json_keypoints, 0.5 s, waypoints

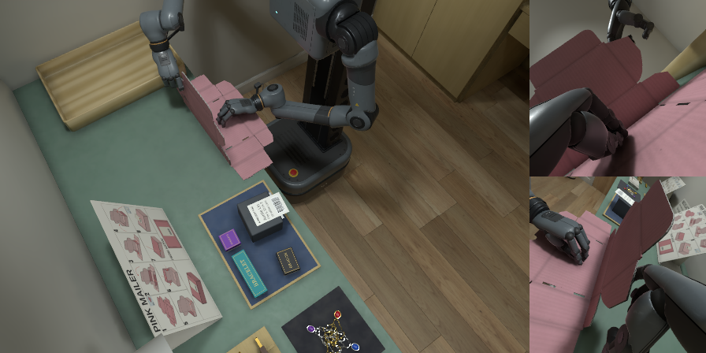R 504 -175 917, -4 -13 -99, 30 94 -14, 28, tips 17 16 107, 27 77 110, 6 44 75, -13 40 66. L 421 -19 792, 71 -15 -68, -67 13 -73, 0, tips 15 -50 120, 24 -54 126, 6 -54 127, -13 -49 121. Base. Camera 778 800 2063, -25 -37 -90, -82 57 -1
{"right": {"points": [508.6, -158.8, 1035.7, 497.1, -197.1, 920.1, 511.2, -152.2, 913.5], "thumb": [17.4, 16.5, 107.3], "index": [26.7, 77.3, 109.6], "middle": [5.6, 43.7, 74.7], "ring": [-13.1, 40.1, 66.4]}, "left": {"points": [334.9, -1.1, 874.0, 413.9, -17.4, 784.6, 427.3, -20.1, 799.2], "thumb": [15.3, -49.7, 120.0], "index": [24.1, -54.5, 126.1], "middle": [5.6, -54.0, 126.6], "ring": [-12.7, -48.7, 121.2]}, "base": [0.0, 0.0, 0.000]}

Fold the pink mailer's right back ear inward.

{"right": {"points": [517.8, -235.2, 1050.1, 502.9, -254.4, 930.3, 530.4, -216.6, 929.9], "thumb": [17.6, 16.0, 108.0], "index": [26.7, 75.1, 108.4], "middle": [5.6, 43.7, 75.2], "ring": [-13.1, 39.6, 66.6]}, "left": {"points": [337.9, -0.8, 864.1, 415.3, -16.3, 773.1, 429.0, -19.1, 787.5], "thumb": [17.3, -46.7, 122.0], "index": [23.2, -45.4, 123.2], "middle": [5.6, -46.9, 124.1], "ring": [-12.8, -50.8, 120.5]}}
